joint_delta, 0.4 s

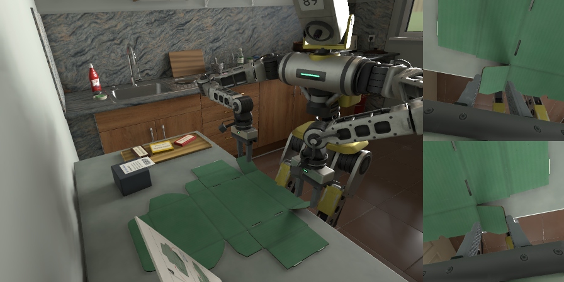R joints 72 44 -91 128 71 -84 92, 314 -118 59, 1 6 -100, -13 -99 -6, 46. L joints 99 52 -120 122 84 -64 63, 354 192 60, 0 -5 -100, -12 -99 5, 46. Torso joints 386. Base. Camera 921 542 549, -51 -75 -42, -81 59 -6

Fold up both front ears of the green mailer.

R514410528458531486539498 L506431533504541503555498 T497
